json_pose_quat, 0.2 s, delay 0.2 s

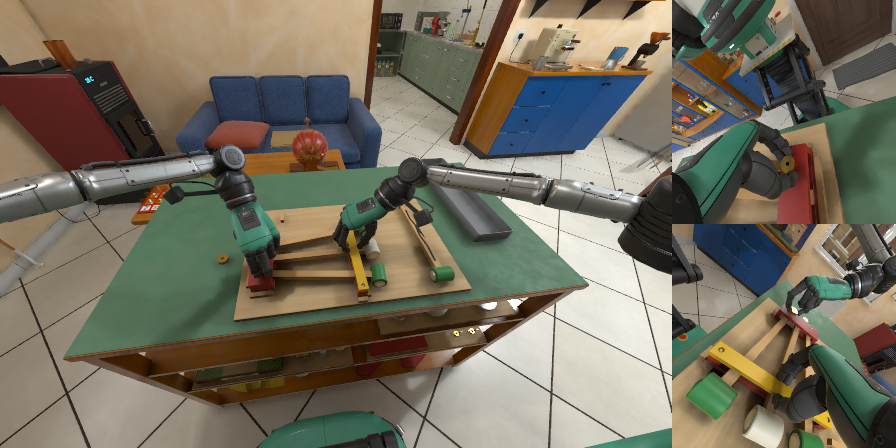R 491 -114 55, 0 6 -100, -1 100 6, 18, tips 15 31 124, 23 63 125, 6 64 125, -10 43 56, -22 42 51. L 452 107 69, -3 -1 -100, 91 41 -3, 22, tips 16 -28 124, 24 -65 125, 6 -66 125, -11 -43 56, -22 -42 50. Base. Head -8 37. Camera 146 -13 485, 70 -11 -71, -14 -99 2
{"right": {"position": [0.491, -0.114, 0.055], "rotation": [0.000, -0.004, 1.000, 0.028], "gripper": 0.018, "thumb": [0.015, 0.031, 0.124], "index": [0.023, 0.063, 0.125], "middle": [0.006, 0.064, 0.125], "ring": [-0.010, 0.043, 0.056], "little": [-0.022, 0.042, 0.051]}, "left": {"position": [0.452, 0.107, 0.069], "rotation": [0.010, -0.545, -0.838, 0.014], "gripper": 0.022, "thumb": [0.016, -0.028, 0.124], "index": [0.024, -0.065, 0.125], "middle": [0.006, -0.066, 0.125], "ring": [-0.011, -0.043, 0.056], "little": [-0.022, -0.042, 0.050]}, "base": [0.000, 0.000, 0.000], "head": [-0.142, 0.645]}

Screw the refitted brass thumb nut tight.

{"right": {"position": [0.491, -0.114, 0.054], "gripper": 0.003, "thumb": [0.015, 0.039, 0.122], "index": [0.022, 0.057, 0.123], "middle": [0.006, 0.060, 0.124], "ring": [-0.010, 0.044, 0.056], "little": [-0.021, 0.041, 0.051]}, "left": {"position": [0.451, 0.109, 0.072], "rotation": [0.000, -0.091, -0.996, 0.020], "gripper": 0.037, "thumb": [0.015, -0.020, 0.124], "index": [0.024, -0.073, 0.125], "middle": [0.006, -0.073, 0.125], "ring": [-0.011, -0.042, 0.060], "little": [-0.022, -0.041, 0.053]}}
